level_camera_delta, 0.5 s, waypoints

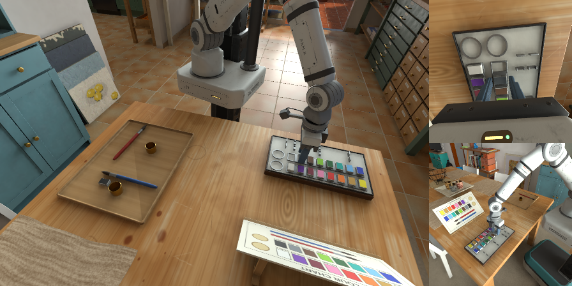R 296 529 490, 3 100 -1, 30 0 95, 36. Camera 574, 1 70 72, 100 -1 0

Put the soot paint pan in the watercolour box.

R446479493500520499500
